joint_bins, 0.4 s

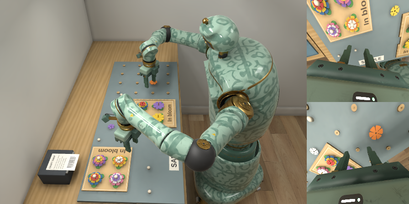R joints 103 38 -75 117 -135 129 66, 482 -146 79, 0 -1 -100, -56 -83 1, 54. L joints 136 58 -108 102 145 -115 51, 532 319 139, -3 -2 -100, -48 -88 3, 39. Torso joints 150. Base. Camera 407 907 924, 4 -73 -68, -100 -4 -2

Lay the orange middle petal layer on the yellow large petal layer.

119 169 127 146 133 114 101 125 128 128 128 128 128 128 128 89 128 128 128 128
